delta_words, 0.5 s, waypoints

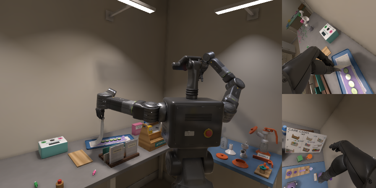R 513 34 1353, 0 100 0, -13 0 99, 96, tips 15 -12 123, 21 106 124, 4 106 125, -13 107 122, -28 104 102. L -321 369 1242, 10 99 7, 83 -12 55, 0, tips 14 -35 127, 23 -47 124, 7 -48 126, -10 -43 56, -22 -42 51. Base. Camera 597, 0 13 99, 100 -3 0

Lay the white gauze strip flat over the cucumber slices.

R right 1 down 1 away 1t500500500 L right 133 down 131 away 61 tipaway 4 cw 7 tipright 7t502480494i499504498m499506497r500500500l500500500 B500500500
